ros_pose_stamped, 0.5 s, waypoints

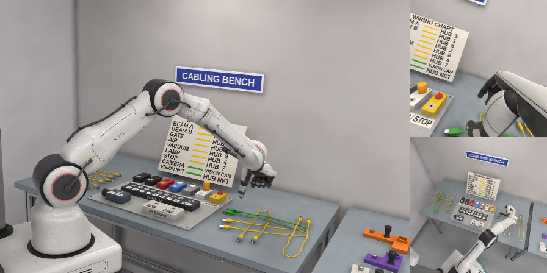R 855 32 106, 13 37 -92, 96 18 21, 45, tips 22 21 175, 22 112 176, 9 62 106, -14 57 94, -30 55 84. Base. Camera -343 -965 671, 67 71 -22, 73 -68 6
pose: {position: {x: 0.8551, y: 0.0320, z: 0.1060}, orientation: {x: -0.611, y: -0.766, z: -0.188, w: 0.064}}
gripper: {position: 0.0449}
thumb: {thumb_x: 0.0215, thumb_y: 0.0206, thumb_z: 0.1750}
index: {index_x: 0.0217, index_y: 0.1117, index_z: 0.1760}
middle: {middle_x: 0.0088, middle_y: 0.0619, middle_z: 0.1060}
ring: {ring_x: -0.0137, ring_y: 0.0567, ring_z: 0.0936}
little: {little_x: -0.0298, little_y: 0.0552, little_z: 0.0842}
base: {forward: 0.0000, left: 0.0000, turn_left: 0.000}

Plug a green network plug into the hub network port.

pose: {position: {x: 0.8678, y: 0.0372, z: 0.0555}, orientation: {x: -0.612, y: -0.763, z: -0.199, w: 0.057}}
gripper: {position: 0.0443}
thumb: {thumb_x: 0.0217, thumb_y: 0.0213, thumb_z: 0.1757}
index: {index_x: 0.0217, index_y: 0.1118, index_z: 0.1760}
middle: {middle_x: 0.0085, middle_y: 0.0616, middle_z: 0.1059}
ring: {ring_x: -0.0138, ring_y: 0.0568, ring_z: 0.0936}
little: {little_x: -0.0306, little_y: 0.0553, little_z: 0.0858}
